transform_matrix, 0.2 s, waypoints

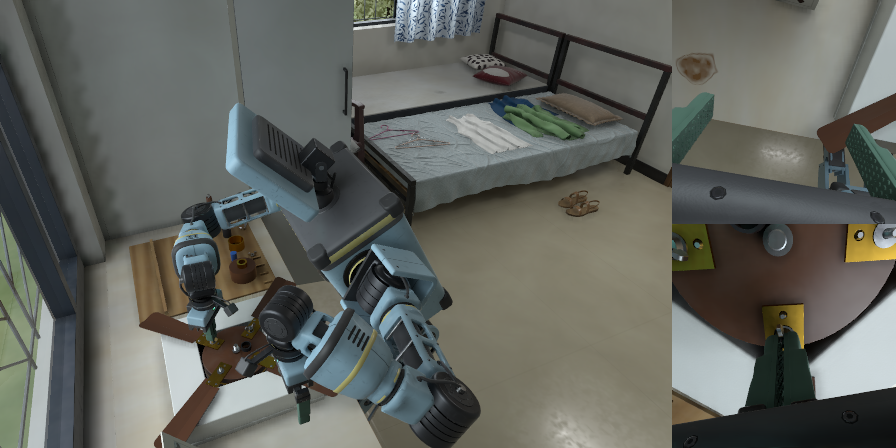R 443 11 107, 0 -1 -100, 58 81 0, 3. L 334 399 305, -1 0 -100, 0 -100 0, 110. Base. Camera 479 947 1089, -32 -75 -58, -92 39 0
right matrix: -0.815 0.580 0.003 0.443 0.580 0.815 -0.008 0.011 -0.007 -0.004 -1.000 0.107; gripper: 0.003
left matrix: 1.000 -0.001 -0.005 0.334 -0.001 -1.000 -0.003 0.399 -0.005 0.003 -1.000 0.305; gripper: 0.110
base: 0.000 0.000 0.000

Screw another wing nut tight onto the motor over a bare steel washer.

right matrix: -0.810 0.587 0.003 0.443 0.587 0.810 -0.008 0.012 -0.007 -0.004 -1.000 0.107; gripper: 0.026
left matrix: 1.000 -0.001 -0.005 0.334 -0.001 -1.000 -0.003 0.400 -0.005 0.003 -1.000 0.305
